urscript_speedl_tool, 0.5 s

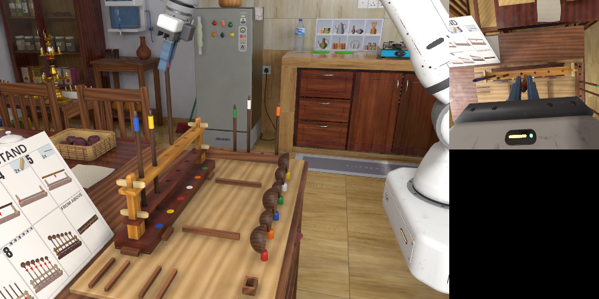R -149 144 950, -33 94 9, 27 0 96, 11. Base. Camera 542, 0 36 93, 100 1 0

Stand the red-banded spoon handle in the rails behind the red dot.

speedl(in_tool([0.005, -0.039, 0.037, 0.01, -0.02, 0.00]), a=5)
rq_move(255)
set_base([0.000, 0.000, 0.000])
